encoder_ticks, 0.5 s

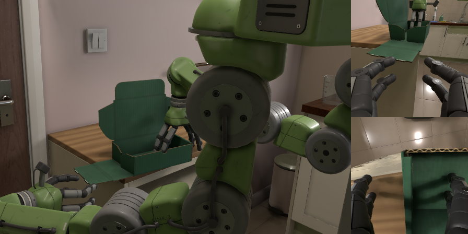R joints -13 16 68 29 58 -146 -20, 582 -90 888, 1 -2 -100, -2 100 -2, 126, tips 19 -75 146, 18 75 146, -18 75 147, -18 -74 146. L joints 39 1 53 33 134 -142 49, 516 257 871, 31 -93 -17, -95 -32 -1, 50, tips 18 33 147, 18 -33 146, -18 -33 147, -18 33 147. Torso joints 616. Base. Camera -285 562 1327, 77 -57 -29, -58 -81 5
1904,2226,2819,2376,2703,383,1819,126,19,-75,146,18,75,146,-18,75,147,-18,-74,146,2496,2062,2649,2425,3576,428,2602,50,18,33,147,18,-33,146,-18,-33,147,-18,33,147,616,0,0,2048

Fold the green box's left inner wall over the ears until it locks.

1888,2231,2794,2381,2665,387,1823,118,19,-74,147,18,68,148,-18,71,148,-18,-74,146,2463,2024,2619,2465,3511,512,2521,50,18,33,147,18,-34,146,-18,-33,147,-18,35,146,615,0,0,2048
